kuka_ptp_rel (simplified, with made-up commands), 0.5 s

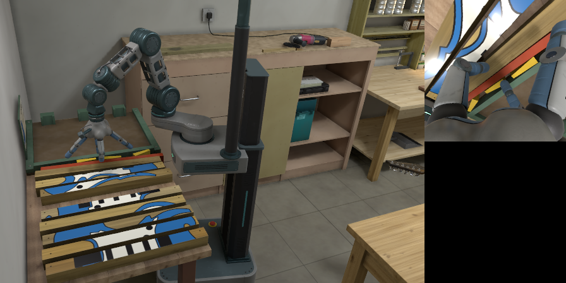R joints 27 -63 11 120 0 48 112, 473 115 916, 0 0 -100, 23 -97 0, 40, tips 0 -30 158, 123 0 139, 0 29 158, -124 0 138. Torso joints 579. Base. Camera 286 1529 1770, -17 -86 -49, -99 16 6

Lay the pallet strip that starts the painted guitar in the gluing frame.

PTP_REL {A1 -6.35, A2 -1.42, A3 4.98, A4 0.33, A5 0.03, A6 -5.33, A7 8.04}
GRIP(40.8)
